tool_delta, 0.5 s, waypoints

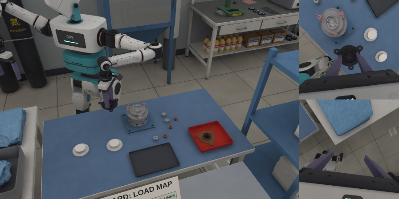R -878 842 1268, 0 100 0, -94 0 35, 128. L -234 894 1061, 0 100 -1, -21 -1 -98, 56. Base. Camera 1068, 0 63 77, 100 0 0

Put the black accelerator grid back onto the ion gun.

R500500500 L632452496501500500490 B500500500
